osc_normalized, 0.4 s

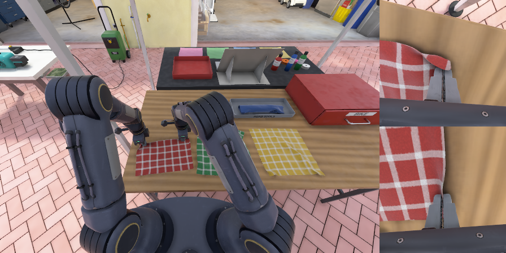R 492 40 20, 0 0 -100, 99 14 0, 2. L 460 253 20, 0 0 -100, 99 14 0, 2. Base. Head 0 52. Camera 49 1 693, 62 0 -78, 0 -100 0

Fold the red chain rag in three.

[0.024, -0.001, 0.002, -0.001, 0.003, 0.014, 0.56, 0.024, -0.003, -0.005, -0.003, 0.002, -0.001, 0.56, 0.000, 0.000, 0.000, 0.000, 0.000]
